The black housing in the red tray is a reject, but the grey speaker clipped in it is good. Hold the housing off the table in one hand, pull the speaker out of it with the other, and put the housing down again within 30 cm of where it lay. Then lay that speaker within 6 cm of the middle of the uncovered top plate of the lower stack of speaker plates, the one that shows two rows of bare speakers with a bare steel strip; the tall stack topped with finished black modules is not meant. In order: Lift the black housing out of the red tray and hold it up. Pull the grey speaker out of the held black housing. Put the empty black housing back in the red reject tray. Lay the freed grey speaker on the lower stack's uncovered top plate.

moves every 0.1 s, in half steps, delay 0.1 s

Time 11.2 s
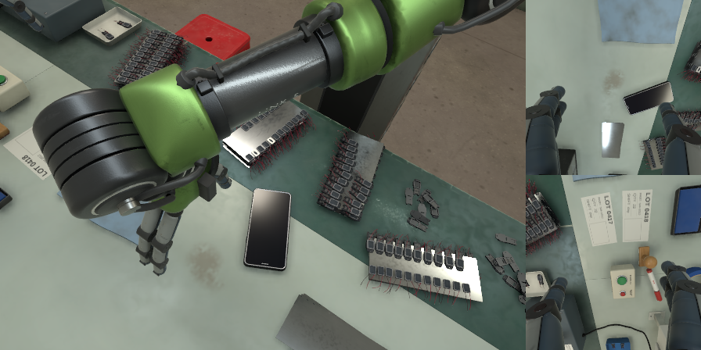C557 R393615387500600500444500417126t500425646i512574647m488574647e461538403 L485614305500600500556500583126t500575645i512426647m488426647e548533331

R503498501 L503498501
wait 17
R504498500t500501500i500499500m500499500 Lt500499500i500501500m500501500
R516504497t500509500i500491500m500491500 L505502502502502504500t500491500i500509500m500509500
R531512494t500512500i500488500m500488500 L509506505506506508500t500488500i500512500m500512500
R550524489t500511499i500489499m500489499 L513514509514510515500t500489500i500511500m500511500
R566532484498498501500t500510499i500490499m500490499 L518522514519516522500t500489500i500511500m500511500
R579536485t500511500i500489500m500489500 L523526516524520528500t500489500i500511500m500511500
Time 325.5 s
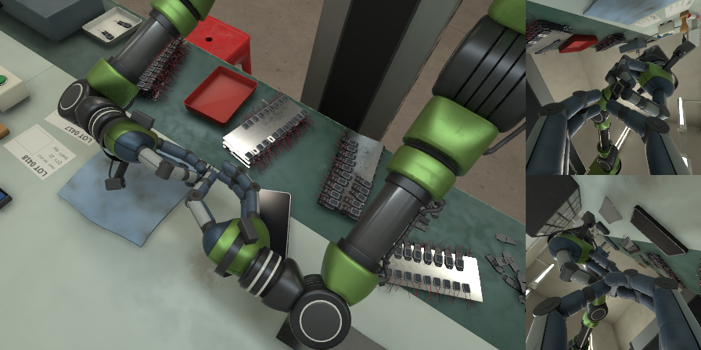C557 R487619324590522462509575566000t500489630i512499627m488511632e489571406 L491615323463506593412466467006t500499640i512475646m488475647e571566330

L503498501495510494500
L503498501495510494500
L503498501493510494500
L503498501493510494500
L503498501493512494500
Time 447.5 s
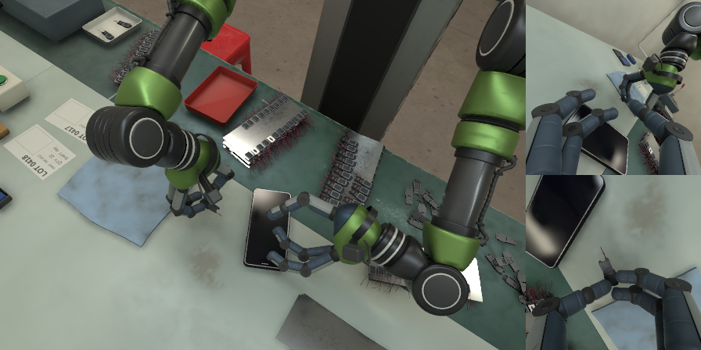C557 R485647329515599491422506438002t500489629i512511631m488504629e494564398 L517632309405530510489439578030t500530646i512467647m488500641e590566348

R484488485471476476500
R485488487469476477500
R488490488469478477500
R489490492467478478500
R490492494467478478500
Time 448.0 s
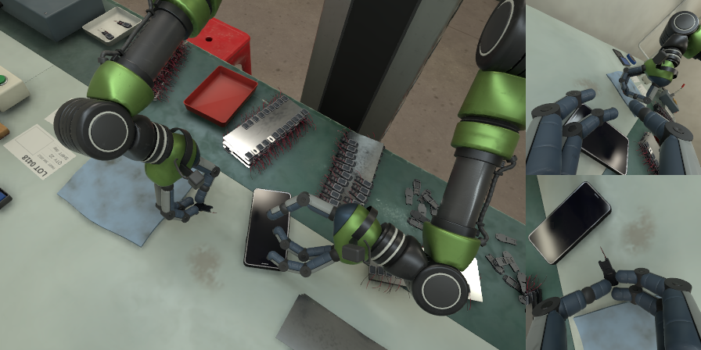C557 R483645325533591475434503425002t500489629i512511631m488504629e491563397 L517632309405530510489439578030t500530646i512467647m488500641e591566348

R492494497466478479500
R495494498466480479500
R496496500464480480500
R497496499464480480500
R496498502462482480500
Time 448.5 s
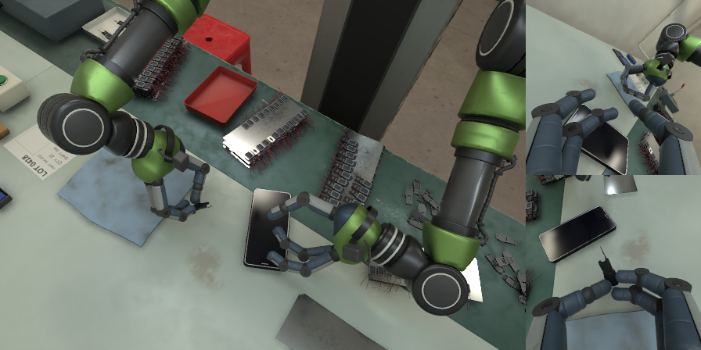C557 R482644324550577461445493417002t500489629i512511631m488504629e487562397 L517632309405530510489439579030t500530646i512467647m488500641e591566348

R500498504462482480500
R502500508461482483500
R502500508461484483500
R502500508459484484500
R502500510460484486500
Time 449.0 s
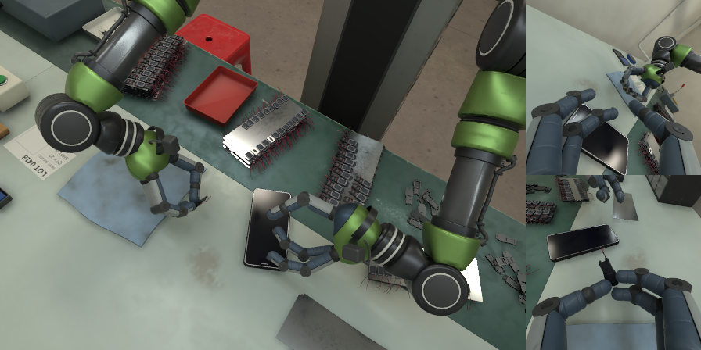C557 R482643325564558450453477414002t500489629i512511631m488504629e484562396 L517632309405530510489439579030t500530646i512467647m488500641e591566348

R504502509461484488500
R505502511465486488500
R503502507471490490500
R503500505479492492500
hold
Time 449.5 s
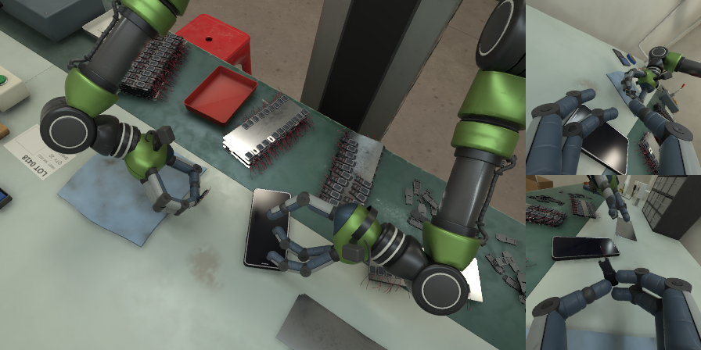C557 R483643326573540445458462418002t500489629i512511631m488504629e479560393 L517632309405530510489439579030t500530646i512467647m488500641e591566348

R502500504493498499500
R504500503
hold
hold
hold
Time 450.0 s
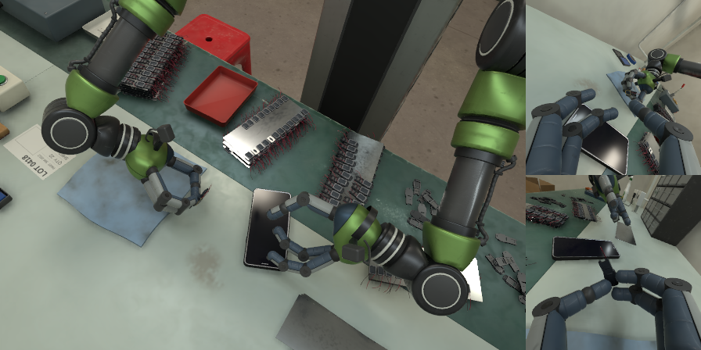C557 R483643326574538444459459418002t500489629i512511631m488504629e479560393 L517632309405530510489439579030t500530646i512467647m488500641e591566348

Lt500504494i500496491m500486500
Lt500516500i500487500m500454506
Lt500523501i500481501m500454507
Lt500528503i500474504m500453504
Lt500528501i500478502m500464500
Lt500522500i500483501m500474499
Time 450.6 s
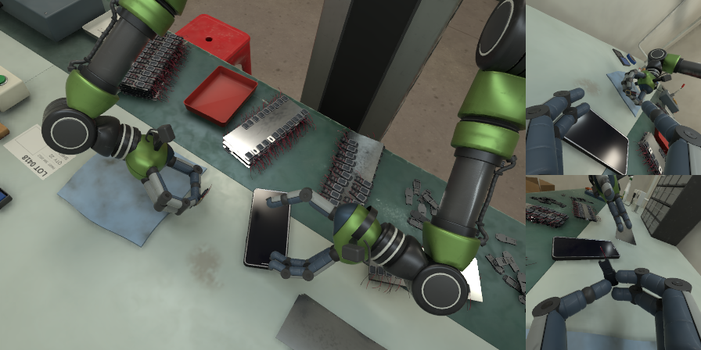C557 R483643326574538444459460418002t500489629i512511631m488504629e479560393 L517632309405530510489439579096t500558646i512444647m488447648e591566348

hold
Li500493499m500494499
Li500494499
Lt500496500i500503500m500504500
Lt500488500i500512500m500512500
hold
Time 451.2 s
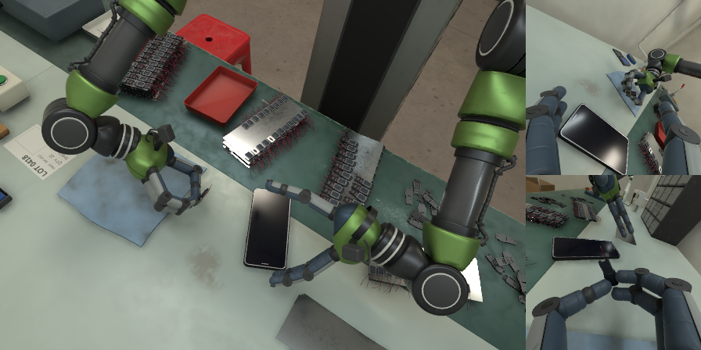C557 R483643326574538444459460418002t500489629i512511631m488504629e479560393 L517632309405530510489439579125t500572646i512431647m488430647e591566348

Lt500490499i500510499m500510499
Lt500490499i500510499m500510499
Lt500489500i500511500m500511500
Lt500488500i500512500m500512500
Lt500488498i500512495m500512497
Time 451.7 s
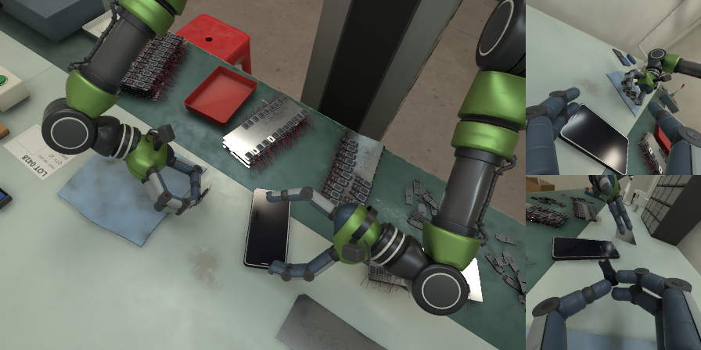C557 R483643326574538444459460418002t500489629i512511631m488504629e479560393 L517632309405530510489439579088t500554646i512449647m488448647e591566348

Lt500489494i500512491m500512493
Lt500487487i500513485m500513486
Lt500487486i500511489m500512487
Lt500489490i500509493m500510491
Lt500496496i500503498m500503497
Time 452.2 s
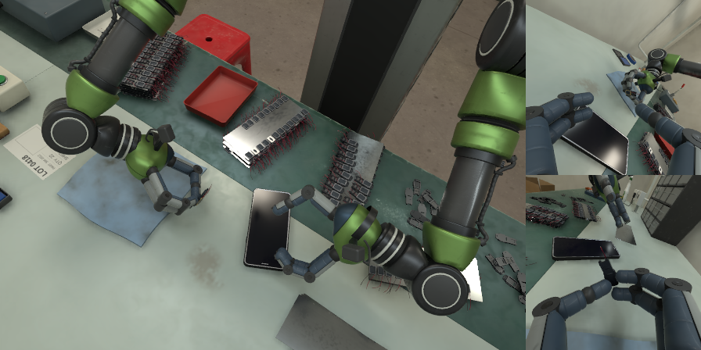C557 R483643326574538444459460418002t500489629i512511631m488504629e479560393 L517632309405530510489439579047t500533632i512470632m488469632e591566348

Lt500498498i500503499m500504499
Lt500498499m500501500
Lt500492497i500505498m500505498
Lt500498500i500501500m500502500
Lt500493498i500505499m500506499
Lt500502501i500499501m500499501
Lt500502501
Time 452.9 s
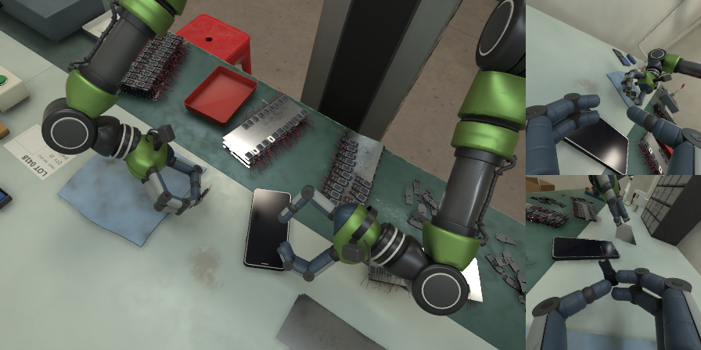C557 R483643326574538444459460418002t500489629i512511631m488504629e479560393 L517632309405530510489439579032t500525628i512476630m488476630e591566348

hold
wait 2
Lt500492507i500508504
hold
Lt500492506i500506504
Lt500491505i500500504
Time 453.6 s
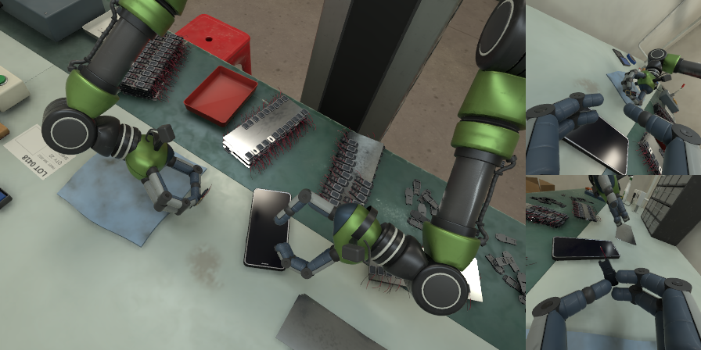C557 R483643326574538444459460418002t500489629i512511631m488504629e479560393 L517632309405530510489439579025t500520636i512481635m488474631e591566348

Lt500491505i500497505
Lt500490504i500496504
Lt500490503i500496504
Lt500495503i500495504
Li500495504
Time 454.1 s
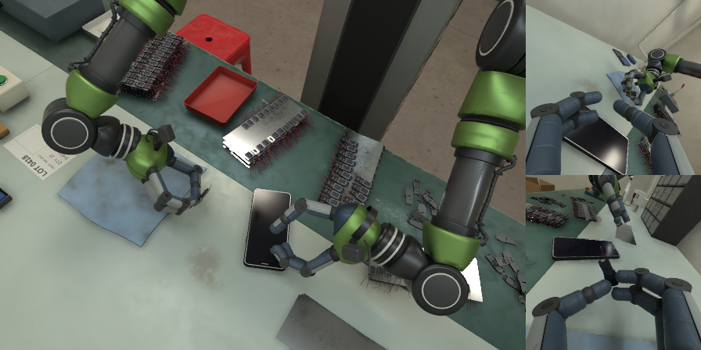C557 R483643326574538444459460418002t500489629i512511631m488504629e479560393 L517632309405530510489439579015t500507643i512475642m488474631e591566348

Li500495504
Li500494504
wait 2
Li500481500
Li500478500
Li500479499
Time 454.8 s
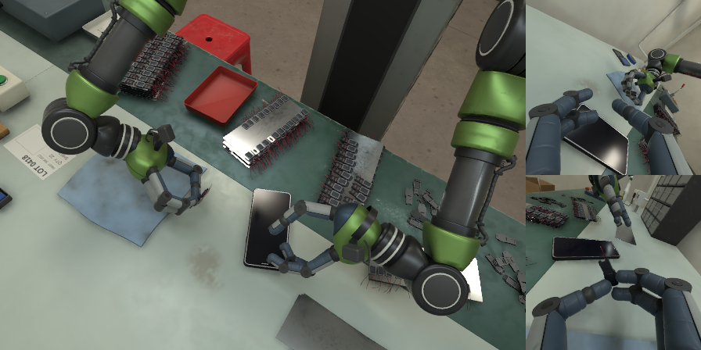C557 R483643326574538444459460418002t500489629i512511631m488504629e479560393 L517632309405530510489439579026t500507644i512454647m488474631e591566348

Li500485499
Li500489499
Li500492500
Li500494500
Li500497500
hold
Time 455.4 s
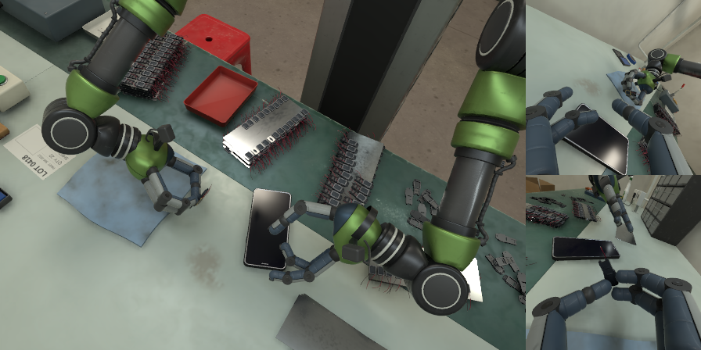C557 R483643326574538444459460418002t500489629i512511631m488504629e479560393 L517632309405530510489439579035t500507644i512434646m488474631e591566348

hold
L490498511499502498500
L479498521501506497500
L463498538502512495500
L452498547503516492500
L443498556502520490500
L439498558502522490500
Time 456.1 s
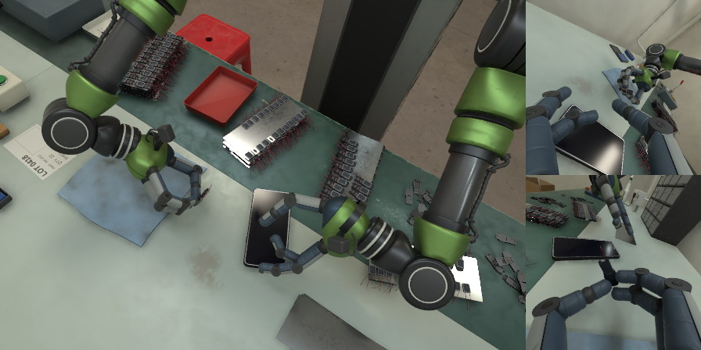C557 R483643326574538444459460418002t500489629i512511631m488504629e479560393 L511632314407533516492439579035t500507644i512434646m488474631e590566350

L438496560502522490500
L438496560502522490500
L438496560502522490500
L439496558502520490500
L448498549503518492500
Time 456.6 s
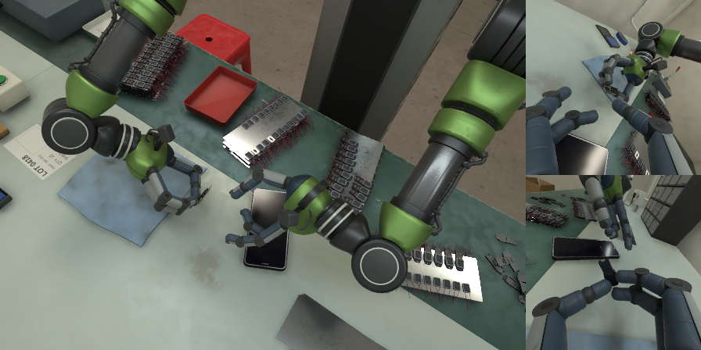C557 R483643326574538444459460418002t500489629i512511631m488504629e479560393 L499632326413539530499438578035t500507644i512434646m488474631e587566348

L460498541503514492500
L474498525
hold
L497498508500502500500
Ri500495498m500499500
